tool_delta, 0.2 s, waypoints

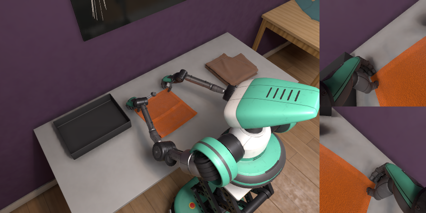R 42 1261 1094, -4 100 -3, -69 -1 72, 24, tips 15 27 124, 21 65 126, 4 66 125, -13 68 121, -27 69 109. L -156 1262 926, 2 100 2, 61 0 -79, 23, tips 15 -27 125, 21 -67 125, 4 -65 125, -12 -68 121, -28 -69 109. Base. Camera 1279, 0 80 60, 100 0 0

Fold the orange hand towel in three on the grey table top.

R500497502500500500490t500505500i500493500m500495500r500496500l500496500 L499503502500500500492t500496500i500504500m500505500r500504500l500505500 B500500500
